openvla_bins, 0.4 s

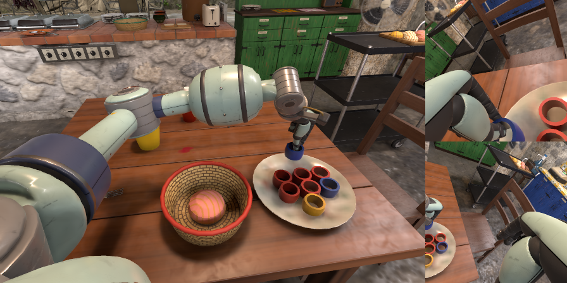R 273 -61 159, 1 80 60, 61 -49 63, 96, tips 15 -12 123, 21 106 124, 4 106 125, -13 107 122. L 234 10 588, 2 79 61, -71 44 -55, 0, tips 15 -39 124, 17 -55 126, 6 -44 66, -10 -40 59. Camera 1208, -1 -80 -61

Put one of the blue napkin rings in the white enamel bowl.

128 128 128 128 128 128 255 128 128 128 128 128 128 128 128 128 128 128 128 105 62 139 134 114 113 0 128 128 128 128 128 128 128 128 126 128 128 127
